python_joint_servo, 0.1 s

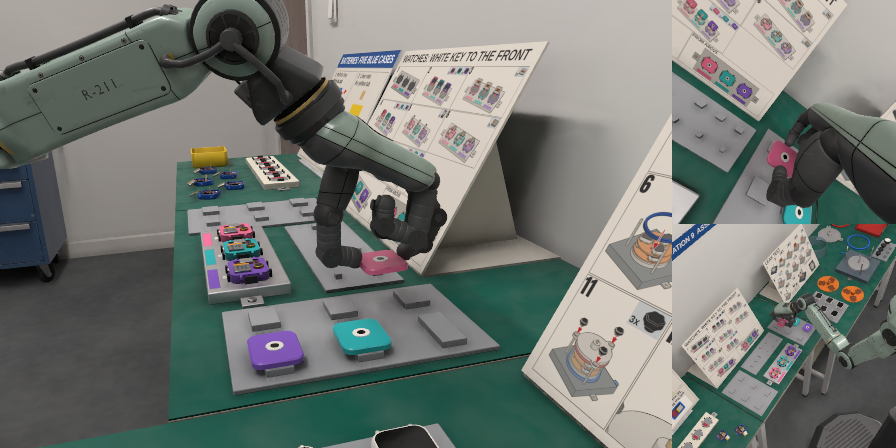R joints 0 18 90 14 -73 -22, 688 62 850, 1 0 -100, 93 37 1, 22, tips 23 27 129, 24 84 130, 8 53 77, -13 51 68. Torso joints 672. Camera 709 -461 1050, -12 95 -28, 99 12 -3
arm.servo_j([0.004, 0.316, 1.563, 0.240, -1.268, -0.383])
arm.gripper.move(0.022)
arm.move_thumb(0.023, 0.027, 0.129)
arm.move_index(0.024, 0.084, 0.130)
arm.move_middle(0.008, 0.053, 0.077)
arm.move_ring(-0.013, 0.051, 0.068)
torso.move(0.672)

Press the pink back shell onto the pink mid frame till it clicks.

arm.servo_j([-0.075, 0.230, 1.703, 0.192, -1.312, -0.295])
arm.gripper.move(0.007)
arm.move_thumb(0.024, 0.043, 0.124)
arm.move_index(0.026, 0.069, 0.124)
